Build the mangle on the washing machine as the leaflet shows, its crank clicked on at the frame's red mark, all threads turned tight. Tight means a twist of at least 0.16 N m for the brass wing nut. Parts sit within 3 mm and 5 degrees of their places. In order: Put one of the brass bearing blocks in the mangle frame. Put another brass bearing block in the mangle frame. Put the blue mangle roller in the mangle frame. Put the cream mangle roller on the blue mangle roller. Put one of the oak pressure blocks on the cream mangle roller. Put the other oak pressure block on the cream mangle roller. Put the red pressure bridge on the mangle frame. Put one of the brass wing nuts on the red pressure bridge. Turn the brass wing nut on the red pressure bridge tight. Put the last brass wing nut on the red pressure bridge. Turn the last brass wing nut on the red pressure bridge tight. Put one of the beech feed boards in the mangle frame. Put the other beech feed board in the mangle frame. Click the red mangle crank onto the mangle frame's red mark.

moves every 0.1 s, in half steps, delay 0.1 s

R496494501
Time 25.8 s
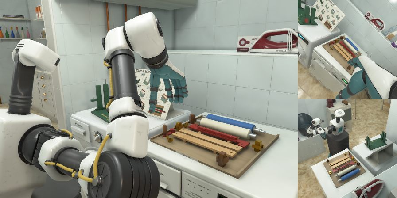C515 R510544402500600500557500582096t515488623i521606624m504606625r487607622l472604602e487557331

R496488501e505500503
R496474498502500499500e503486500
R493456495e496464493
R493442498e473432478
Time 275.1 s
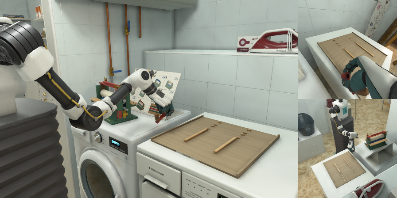C515 R518587509504593537594509467016t515531624i524561625m506563625r490541557l478541551e438569444

R463498516527476493500
R462496517527476493500
R465496517527474493500
R465498517528474495500
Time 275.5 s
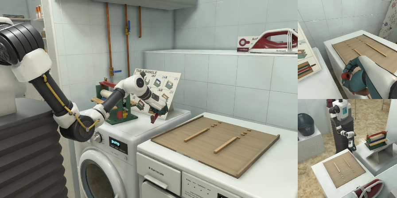C515 R510587513500584555599509487016t515531624i524561625m506563625r490543556l478542551e432575435

R465500517528476495500
R465498517527476493500
R464498518527476493500
R466498519527476493500
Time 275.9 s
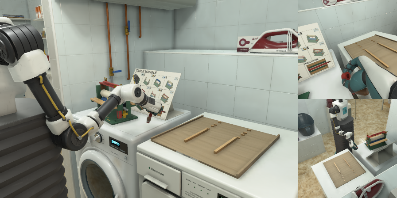C515 R502587518490569571599504510016t515531624i524561625m506563625r490543556l478542551e428579426

R464498518527474493500
R465500517526474494500
R467500518526476494500
R466500519527476493500
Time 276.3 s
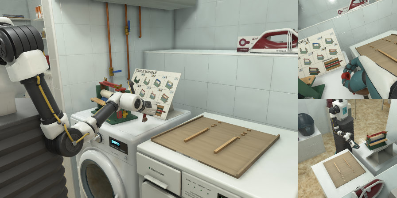C515 R494587522479555581596495528016t515531624i524561625m506563625r490543556l478542551e426580419

R466500519527476493500
R466498519526476494500
R467500520526474494500
R467502520526474494500
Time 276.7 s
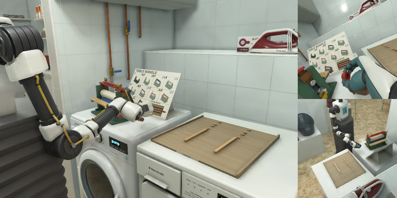C515 R487586527467539586589484542016t515531624i524561625m506563625r490543556l478542551e427581415

R470500520525476493500
R470498520525478493500
R468498519525478493500
R471498518522478494500
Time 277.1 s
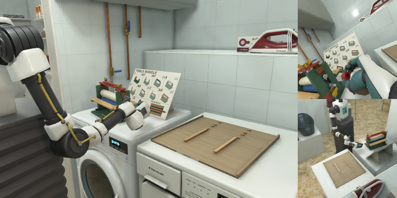C515 R480587531454524585580471552016t515531624i524561625m506563625r490543556l478542550e434579414

R482494511514486496500
R491492504505494499500
hold
hold
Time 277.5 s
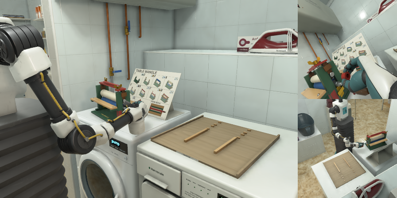C515 R476587534446517583574463556016t515531624i524561625m506563625r490543556l478542550e438577416

R489520512502498504500t504523492i497489496m500487495
R480540523502496508500
R476534530502496508500
R477516528
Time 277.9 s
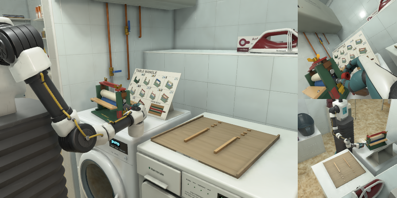C515 R474590535445515582574464556016t516530624i524561625m506562625r490543556l478542550e438577420

R485504519
hold
hold
hold
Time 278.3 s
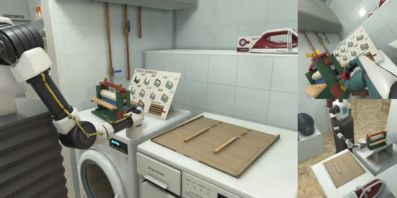C515 R471594540443512581574465557017t517530624i523561625m506562625r490543556l478542550e437577424

Rt501524491
hold
R495498504504500493500
R493498508505500487500
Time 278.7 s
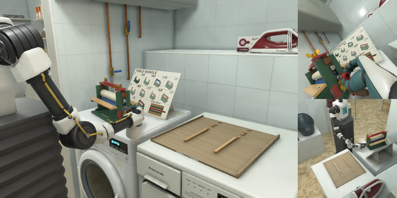C515 R471594540443513581574465557017t516530624i523561625m506562625r490543556l478542550e437577424

R492496509
R491496508502500497500
R491496508
R491496508
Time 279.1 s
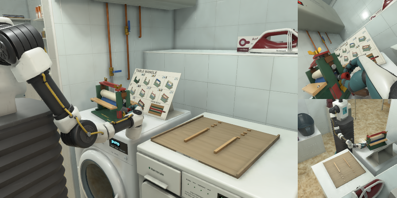C515 R470594542444514582572459556017t516530624i523561625m506562625r490543556l478542550e437576426

R491496508
R491496508
R491496508
R491496508
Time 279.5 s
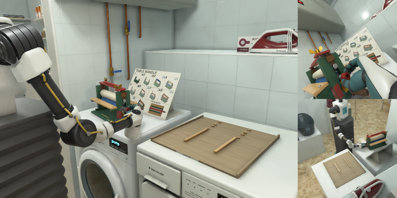C515 R468594544444513582572459556017t516530624i523561625m506562625r490543556l478542550e436576428

R491496508
R491496508
R490496510
R489496512
